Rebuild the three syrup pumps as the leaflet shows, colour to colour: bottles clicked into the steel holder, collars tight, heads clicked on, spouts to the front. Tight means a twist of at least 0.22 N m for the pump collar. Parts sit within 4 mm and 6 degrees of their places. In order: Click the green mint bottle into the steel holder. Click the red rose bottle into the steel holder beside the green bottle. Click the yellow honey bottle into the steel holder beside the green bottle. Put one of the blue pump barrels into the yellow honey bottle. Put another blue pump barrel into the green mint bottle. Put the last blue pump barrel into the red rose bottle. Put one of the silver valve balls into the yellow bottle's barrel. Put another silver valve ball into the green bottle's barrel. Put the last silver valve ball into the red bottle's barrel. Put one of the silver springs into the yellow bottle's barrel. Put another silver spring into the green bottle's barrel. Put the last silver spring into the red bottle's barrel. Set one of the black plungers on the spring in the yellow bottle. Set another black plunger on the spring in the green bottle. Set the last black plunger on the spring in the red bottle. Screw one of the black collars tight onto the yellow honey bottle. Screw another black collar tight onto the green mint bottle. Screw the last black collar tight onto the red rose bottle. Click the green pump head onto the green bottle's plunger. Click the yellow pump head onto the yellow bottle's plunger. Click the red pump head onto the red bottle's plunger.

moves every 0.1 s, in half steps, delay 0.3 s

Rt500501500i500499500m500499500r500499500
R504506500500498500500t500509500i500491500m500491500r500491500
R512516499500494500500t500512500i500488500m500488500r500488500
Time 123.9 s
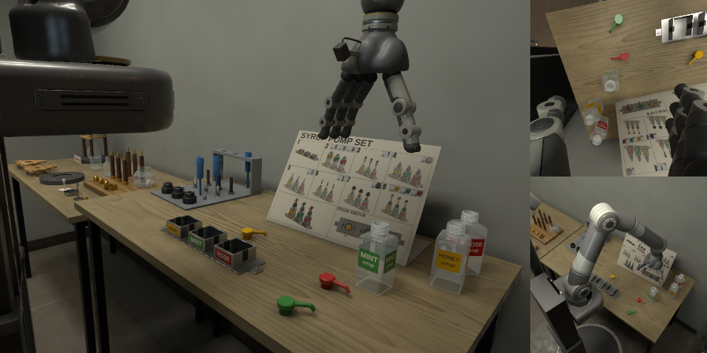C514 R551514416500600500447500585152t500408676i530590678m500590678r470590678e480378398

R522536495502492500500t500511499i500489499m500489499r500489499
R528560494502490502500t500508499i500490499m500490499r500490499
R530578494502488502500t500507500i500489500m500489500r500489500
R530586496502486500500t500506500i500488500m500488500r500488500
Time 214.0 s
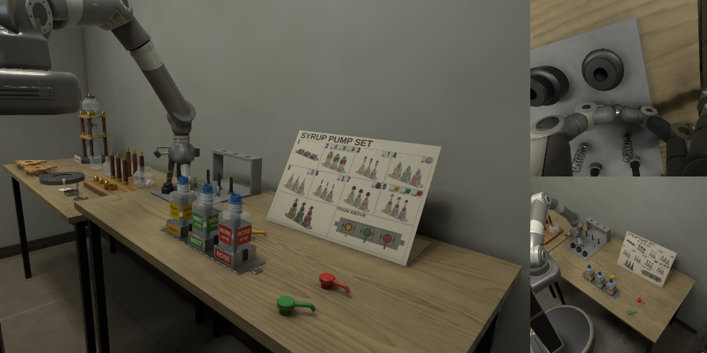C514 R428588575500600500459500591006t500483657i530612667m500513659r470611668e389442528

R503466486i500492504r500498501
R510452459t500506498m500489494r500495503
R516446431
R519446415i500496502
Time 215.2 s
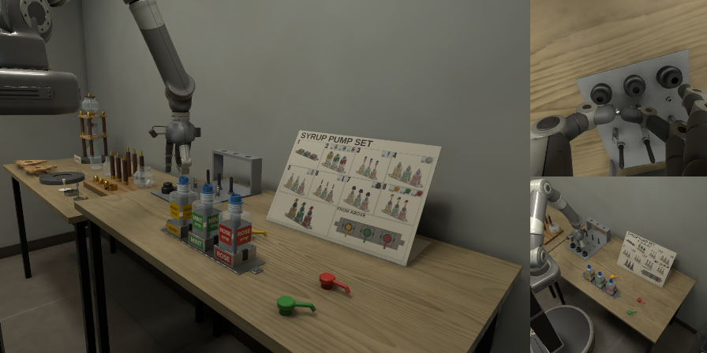C514 R436563539500600501458499591005t500484658i530594677m500512660r470601674e400405508

R524472399
R524476399
R524480397
R524484397
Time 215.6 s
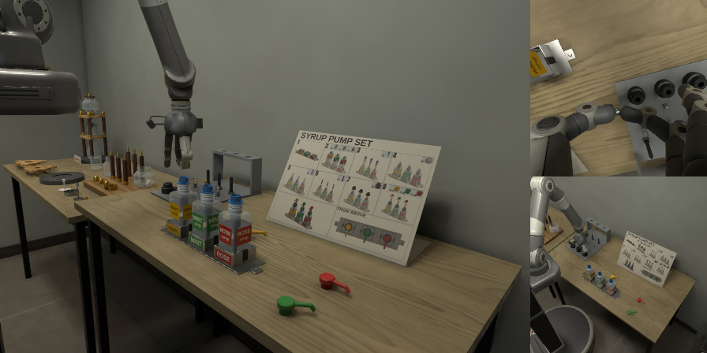C514 R441555517500600501458499591005t500484658i530594677m500512660r470601674e407394495

R524484397
R522486399
R521492405
R514506435
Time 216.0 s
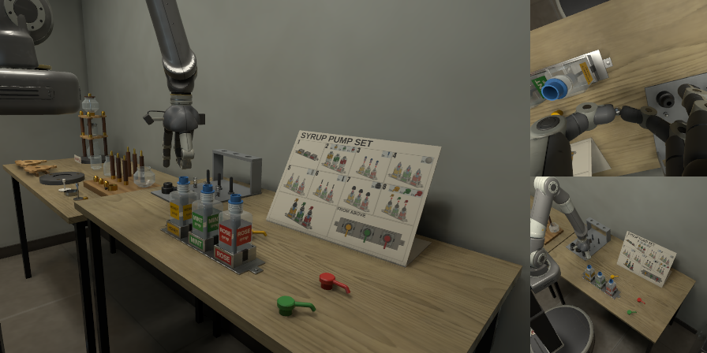C514 R447550494500600501458499591005t500484658i530594677m500512660r470601674e416387480

R508514464
R503512488
R502504498m500488493e497504510
R500500500
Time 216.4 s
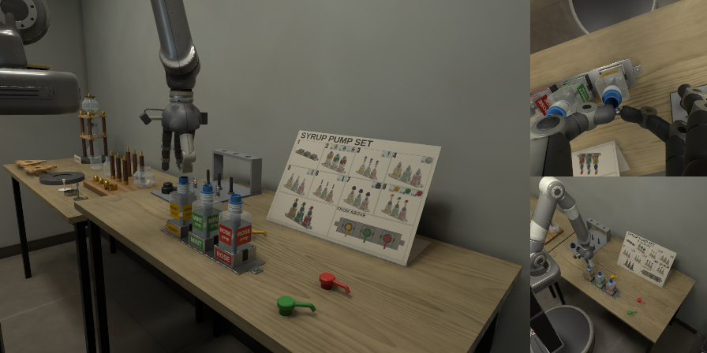C514 R451550477500600501458499591005t500484658i530594677m500512660r470601674e424386470

hold
Rt500505498m500491495
Rt500502499m500497498
R500498500500498500500t500499500m500501500
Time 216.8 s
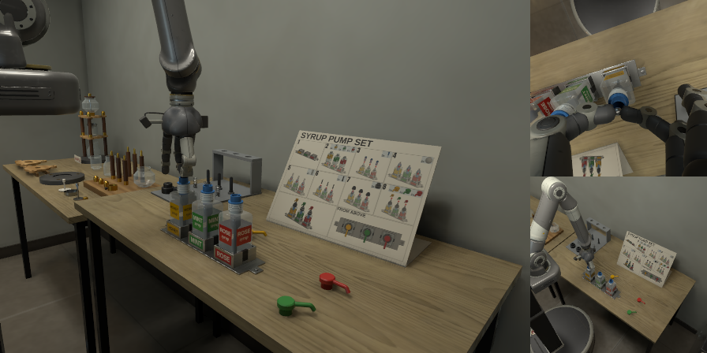C514 R451551476500600500458500591005t500483658i530594677m500512660r470601674e424387471

Rt500498500m500502500
Rt500496500m500503500
Rt500495500m500504500
Rt500494500i500515492m500507500r500512493
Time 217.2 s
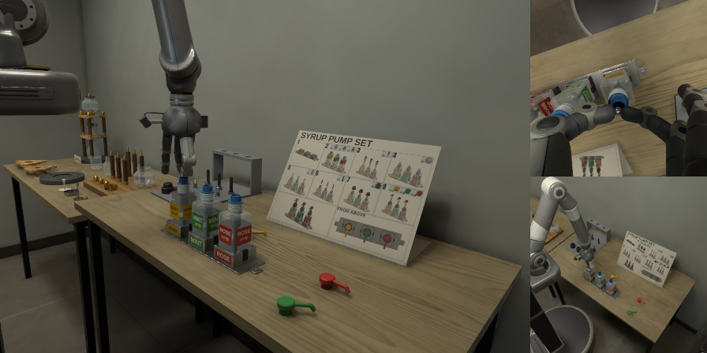C514 R451550476500600500458500591008t500483658i530594677m500514660r470601674e424386471

Rt500496500i500522487r500514491
Rt500498500i500523486
Ri500516489r500512490
Ri500510492r500512490
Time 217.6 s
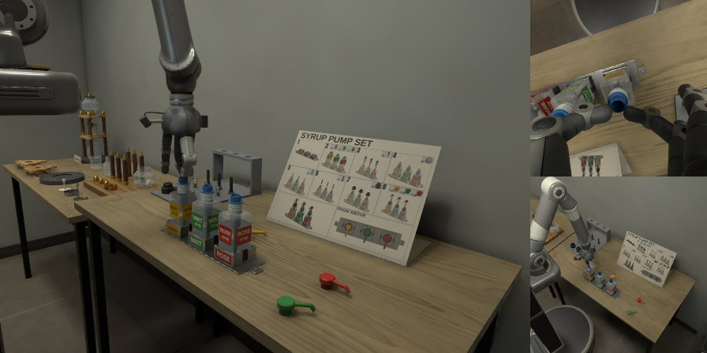C514 R451550476500600500458500591018t500477658i530602673m500519660r470607671e424386471

Rr500512490
Ri500503497r500508493
R500492506500508500500i500504497
R501484516500516500500r500505496
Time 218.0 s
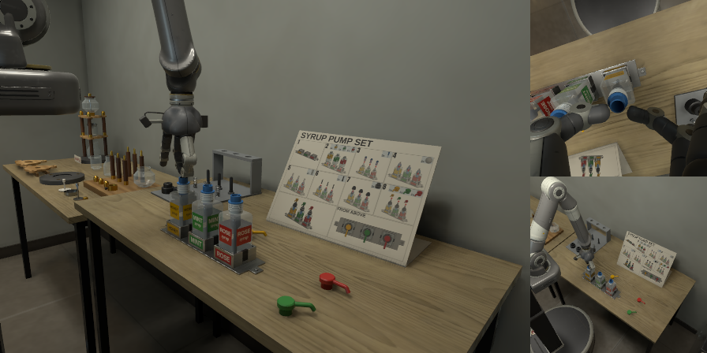C514 R451550476500600500458500591022t500476658i530622660m500522660r470616664e424386471

R502486540500536500500
R502494564500560500500i500501499
R503502584498576500500r500501499
R505506594498582500500
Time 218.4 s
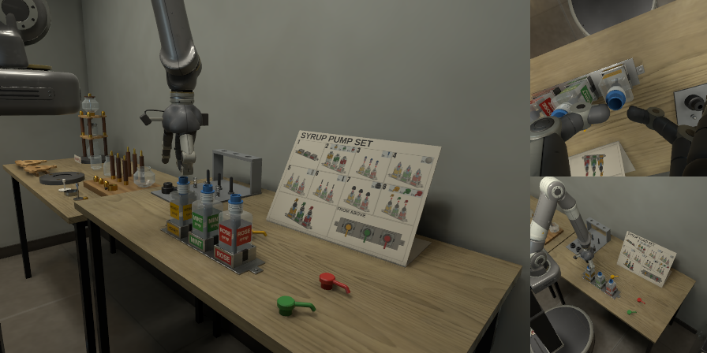C514 R451548479500600501467499594022t500476658i530624657m500522660r470623659e419386475

R504512598500588500500e441542591
R504518600502594500500e441552591
R504528602502596500500
R504536600500596500500
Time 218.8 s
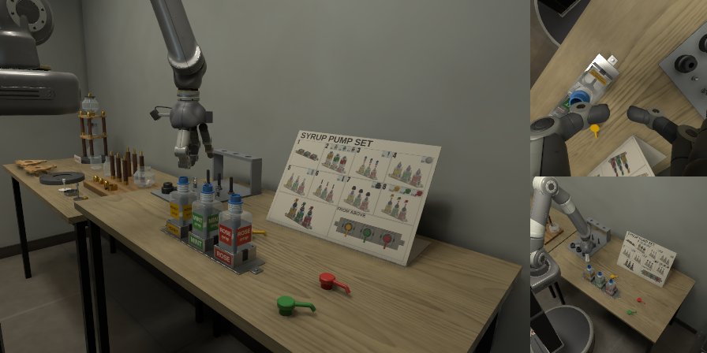C514 R452549498500600500525500597022t500476658i530625657m500522660r470625657e407393493

R505544594500596498500
R503550590502592498500
R503554586502590498500e458592562
R505558582502590498500e459598556
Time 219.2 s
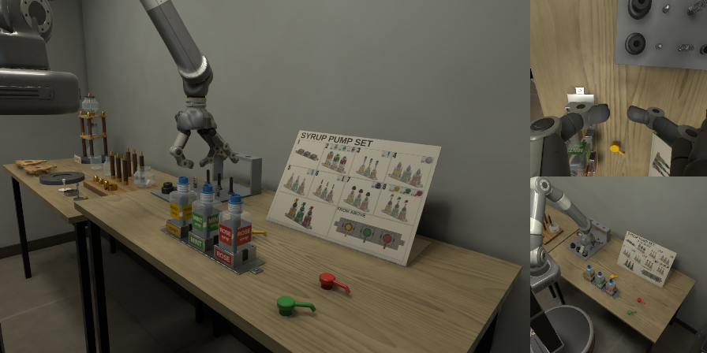C514 R453556520500600499584501554022t500476658i530625657m500522660r470625657e394409513

R504560574502584498500e469596544
R502562562502572498500e480588533
R504558542502554500500e491570522
R503548522504532500500e497552514
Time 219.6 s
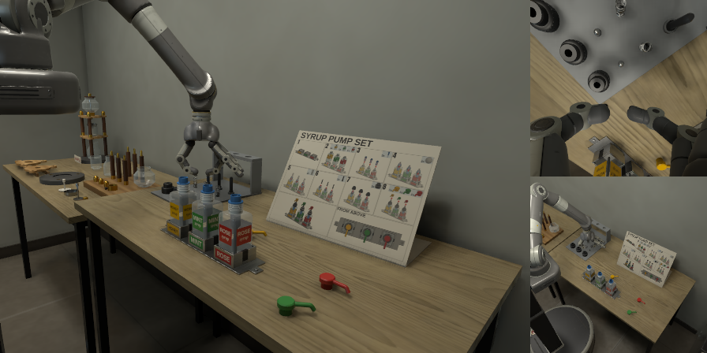C514 R453568539500600499599500487022t500476658i530625657m500522660r470625657e385431525

R504532506504514498500e504526506
R502514498
hold
R500498498
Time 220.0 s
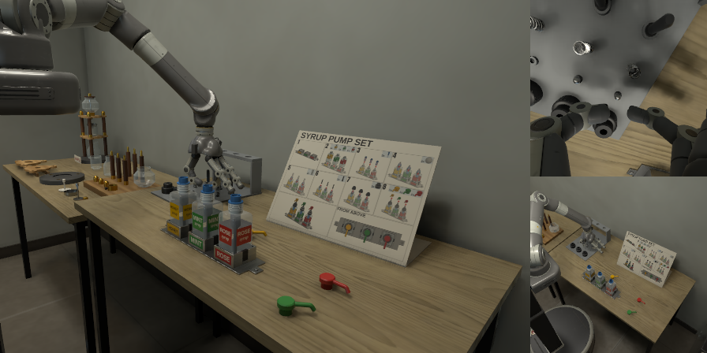C514 R453579547500600499589500454022t500476658i530625657m500522660r470625657e383444529

hold
hold
R500510500
R500522500
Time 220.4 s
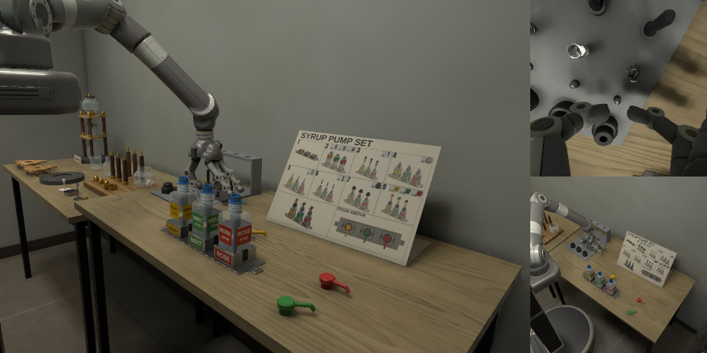C514 R454580547500600500588500453022t500476658i530625657m500522660r470625657e384443529

R500528500
R500528500
R500526498
R500520498500500500500
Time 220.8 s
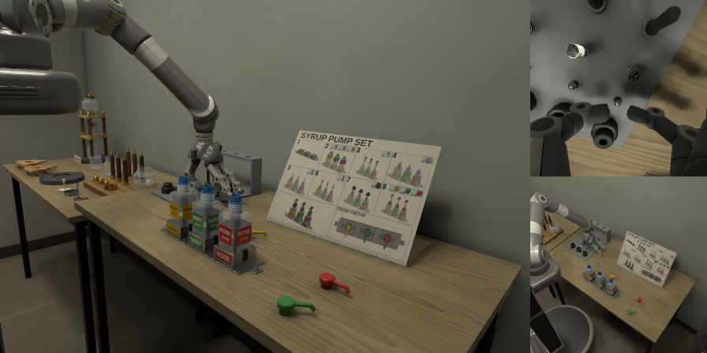C514 R454583547500600500588500453022t500476658i530625657m500522660r470625657e384445529

hold
R500502500
hold
hold
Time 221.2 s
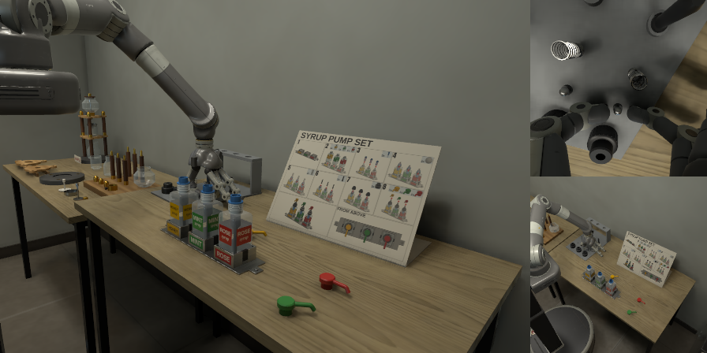C514 R453589547500600500588500453022t500476658i530625657m500522660r470625657e386449530

Rt500505500m500495500
hold
Rt500505500m500495500
Rt500504500m500495500
Rt500503500m500495500
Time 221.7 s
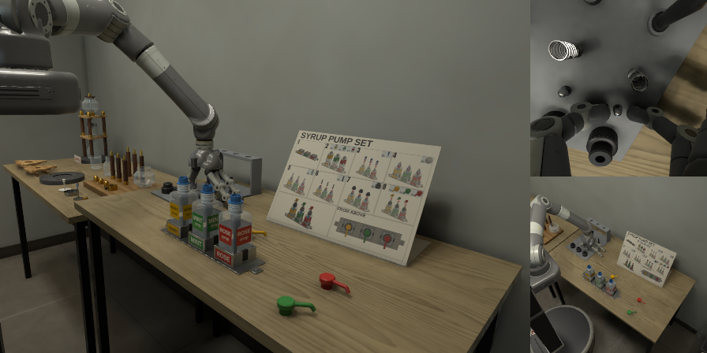C514 R453589547500600500588500453016t500479658i530625657m500518660r470625657e386449530

Rt500500499m500495500
Rt500499499m500499499
Rt500502498i500498502m500496497r500497502
Rt500505497i500493506m500492495r500493506
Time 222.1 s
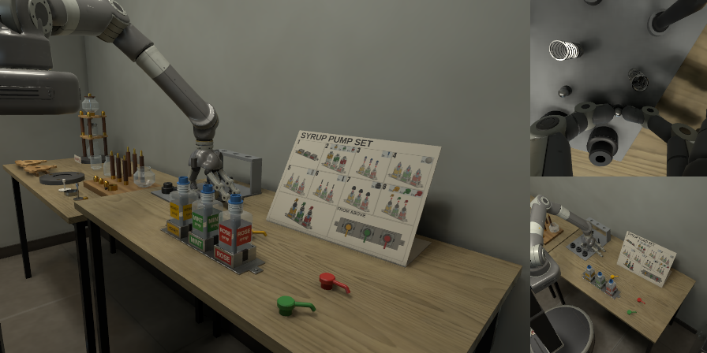C514 R453589547500600500588500453009t500482658i530625657m500514661r470625657e386449530

Rt500507496i500493506m500490494r500493506
Rt500506497i500492506r500492506
Rt500506498i500492506m500490495r500492506
Ri500492506r500492506
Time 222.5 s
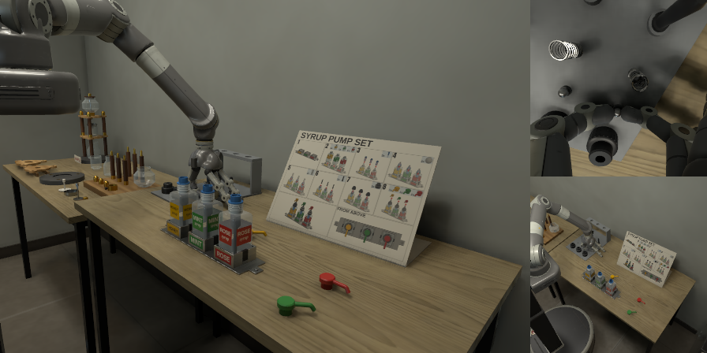C514 R454589547500600500588500453007t500482657i530620661m500513659r470619661e386449530

Ri500492505r500492505
Ri500492505m500489495r500492505
R500490500i500492505r500492505
R500474500t500506497i500492505r500492505
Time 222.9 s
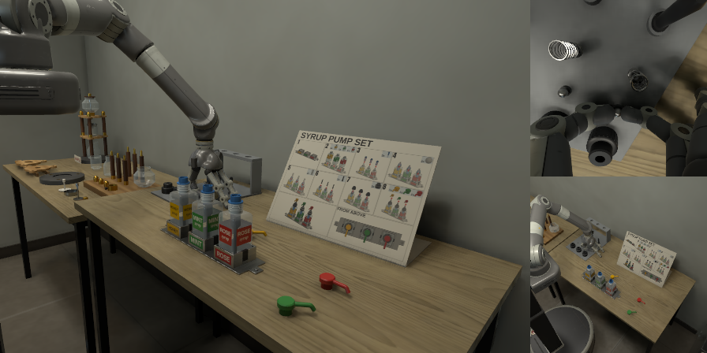C514 R454589547500600500588500453006t500483657i530610668m500513659r470610668e386449530

R501452490500498500500i500492504r500493504
R506432472498494500500e493442488
R509424452498492500500e495434484
R512428433500490502500i500496501r500498501e505430478
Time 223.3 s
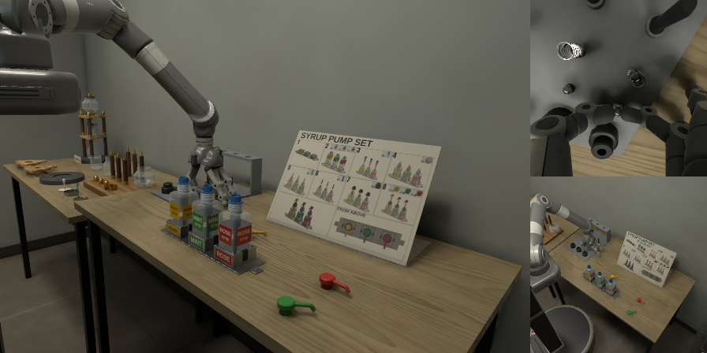C514 R453583547500600500589500454006t500483657i530601674m500512660r470601674e385444529

R515436421500490502500
R517446413498490500500
R517452411498488500500
R515454409498488502500
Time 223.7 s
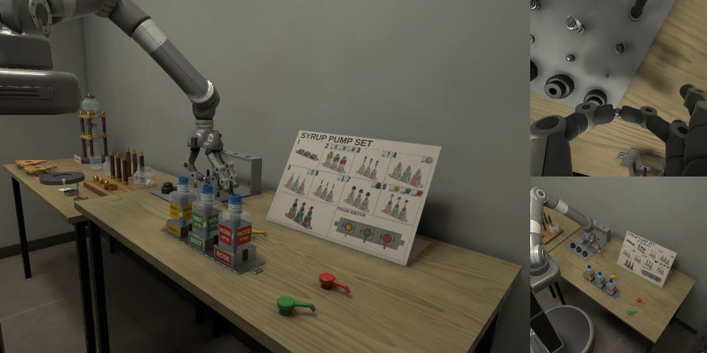C514 R456567533500600501592500460006t500483657i530595676m500512660r470598675e386429524

R517458407498488502500e532448468
R517462405500488500500e534454466
R518468403500488500500
R518472401498490502500
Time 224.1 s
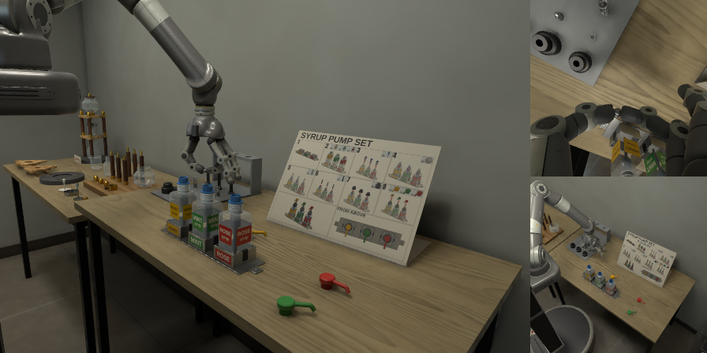C514 R460557513500600500595500469006t500483657i530594676m500512660r470598675e392415517

R518478399498490502500
R518482401498488500500
R518486399498488500500e550478463
R518490399498490500500e552484463
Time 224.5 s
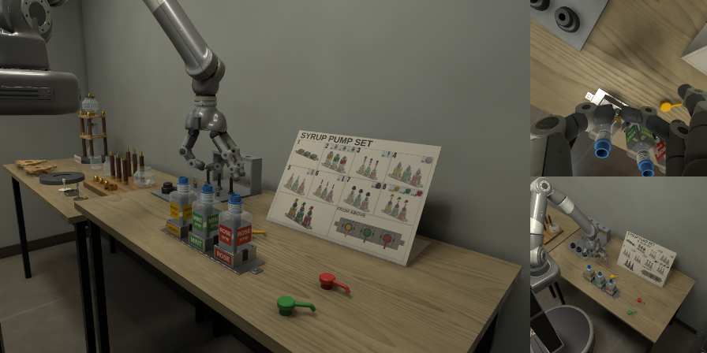C514 R464551491500600501597500477006t500483657i530594676m500512660r470598675e403406507

R518496401498490500500e557486457
R515498405498490502500e559490457
R512504423500492500500e550498465
R509514452500494500500
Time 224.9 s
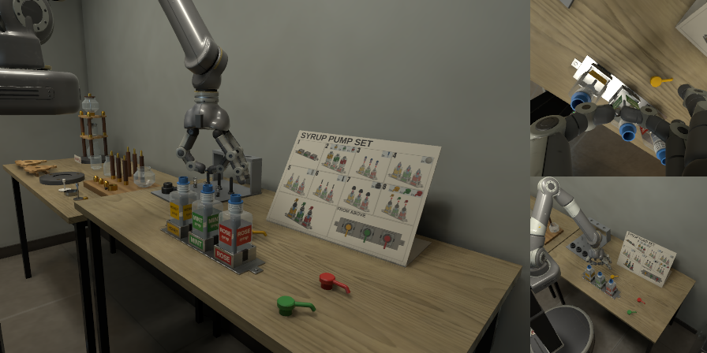C514 R468548469500600500599500486006t500483657i530594676m500512660r470598675e415401498

R503514478
hold
R500502500
hold
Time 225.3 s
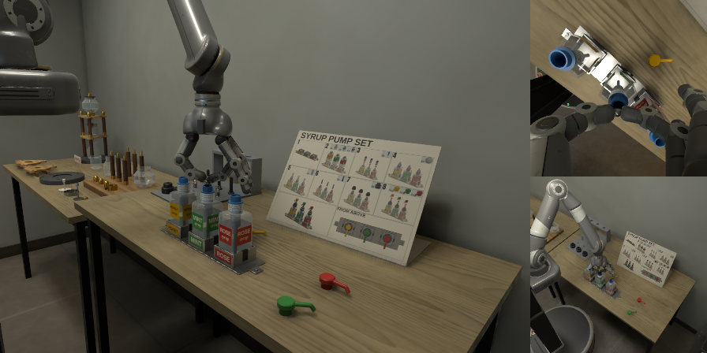C514 R470550457500600500600500491006t500483657i530594676m500512660r470598675e424401492

hold
Rt500503498m500494497
R500498500500498500500t500499500m500499500
Rt500498500m500501500
